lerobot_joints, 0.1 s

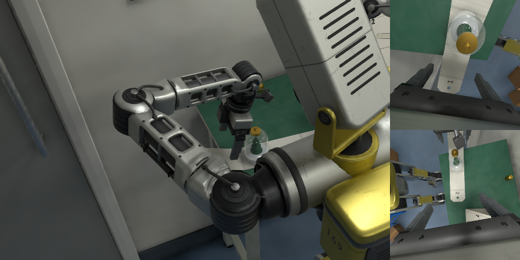R joints 126 66 -111 124 -57 72 -36, 342 -172 213, 0 43 -90, 100 0 0, 110. L joints 99 23 -104 109 -89 93 -14, 383 94 88, 5 26 -96, -99 17 0, 98. Torso joints 356. Base. Camera -425 404 1024, 68 -19 -71, -38 -92 -12
{"right_j1.pos": 125.5, "right_j2.pos": 66.3, "right_j3.pos": -110.5, "right_j4.pos": 124.1, "right_j5.pos": -56.9, "right_j6.pos": 72.1, "right_j7.pos": -36.3, "right_grip.pos": 100, "left_j1.pos": 98.9, "left_j2.pos": 22.7, "left_j3.pos": -103.6, "left_j4.pos": 109.3, "left_j5.pos": -89.4, "left_j6.pos": 92.6, "left_j7.pos": -14.2, "left_grip.pos": 89, "t1.pos": 355.8, "forward.pos": 0.0, "left.pos": 0.0, "turn_left.pos": 0.0}

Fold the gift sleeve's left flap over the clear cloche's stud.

{"right_j1.pos": 125.5, "right_j2.pos": 66.3, "right_j3.pos": -110.5, "right_j4.pos": 124.1, "right_j5.pos": -56.9, "right_j6.pos": 72.1, "right_j7.pos": -36.3, "right_grip.pos": 100, "left_j1.pos": 97.1, "left_j2.pos": 32.6, "left_j3.pos": -101.2, "left_j4.pos": 112.9, "left_j5.pos": -89.6, "left_j6.pos": 86.4, "left_j7.pos": -19.8, "left_grip.pos": 89, "t1.pos": 355.8, "forward.pos": -0.1, "left.pos": 0.0, "turn_left.pos": 0.0}
